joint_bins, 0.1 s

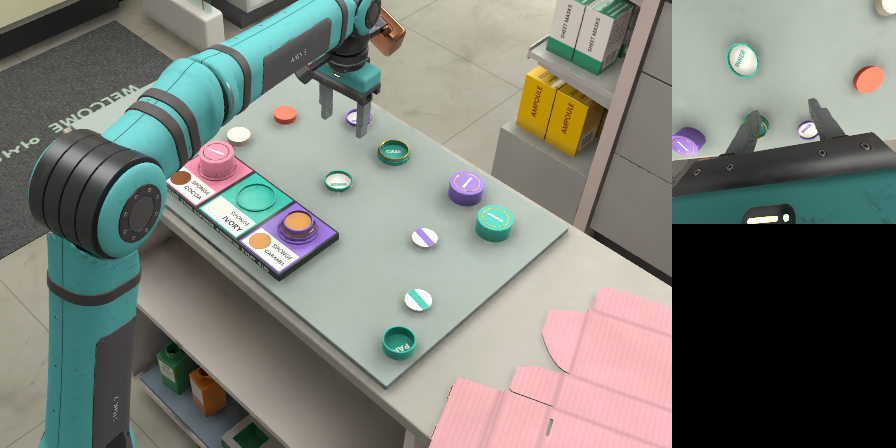R joints -9 11 88 0 81 9, 764 111 82, -1 0 -100, 0 100 0, 66. Base. Camera -144 -603 1014, 55 44 -72, 64 -77 2

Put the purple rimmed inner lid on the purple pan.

127 134 121 128 129 129 153 128 128 128
